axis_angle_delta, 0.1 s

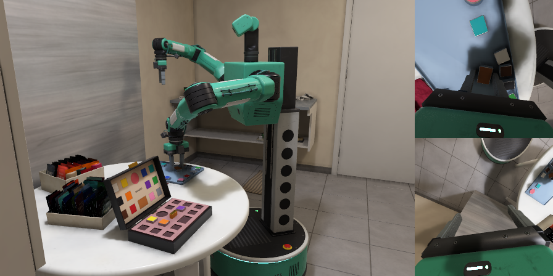R 468 -340 1107, 0 0 -100, 0 100 0, 110. L 465 121 741, 0 1 -100, -94 -35 0, 40. Base. Camera 666 1563 1258, -23 -94 -25, -97 24 -1

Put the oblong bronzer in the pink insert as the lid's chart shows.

right position: 0.0 0.0 0.0; rotation: -0.63 -0.77 -0.06 0.1
left position: 0.0 0.0 0.0; gripper: 3.6
base: 0.0 0.0 0.0
